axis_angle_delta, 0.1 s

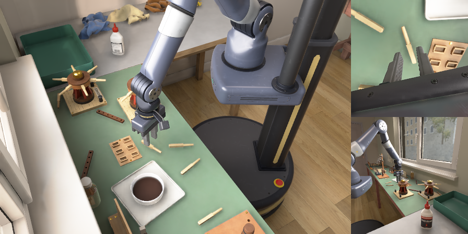R 392 304 45, 0 0 -100, 57 82 0, 28. Base. Camera 302 968 833, 1 -70 -72, -100 -2 1

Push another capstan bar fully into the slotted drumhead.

position: -0.1 0.1 -0.5; rotation: 0.32 -0.22 -0.92 0.1
base: 0.0 0.0 0.0
